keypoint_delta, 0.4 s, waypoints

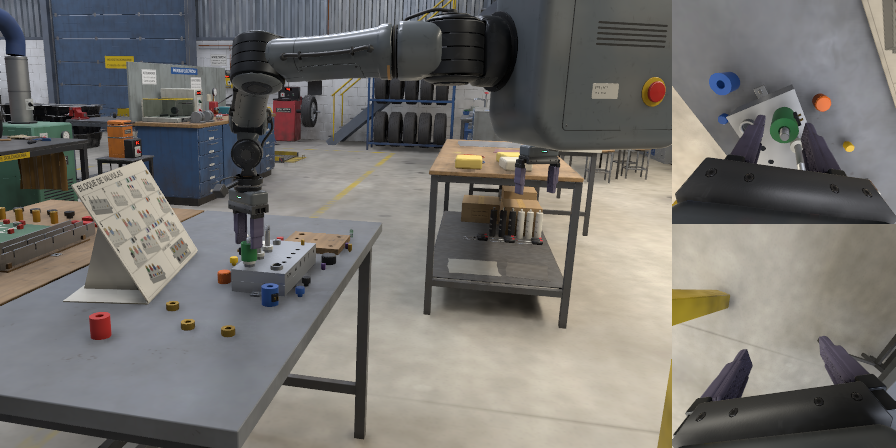R 564 280 1645, 0 100 0, -96 0 -29, 94. L -200 368 1360, 0 100 0, -69 0 72, 52. Base. Camera 485, 0 23 97, 100 -2 0

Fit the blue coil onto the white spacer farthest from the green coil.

R500500500 L518464467493501491508501509 B500500500
